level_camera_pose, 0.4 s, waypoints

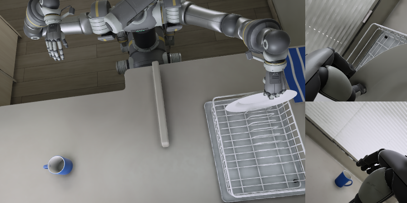R -453 844 548, 5 88 -46, 9 -47 -88, 81, tips 13 -10 103, 18 89 104, 3 90 105, -11 90 102, -24 88 86. L 336 835 324, 17 98 -2, 3 2 100, 0, tips 13 -30 103, 18 -39 104, 5 -38 104, -9 -37 102, -23 -39 91. Camera 1146, -9 94 34, 100 9 0
R387711387505588454509453412081t500500500i500500500m500500500r500500500l500500500 L584709331517598498503502600000t500500500i500500500m500500500r500500500l500500500

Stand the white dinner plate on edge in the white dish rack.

L584716330518598500503500600000t501467481i496521487m500507495r501504498l501501500
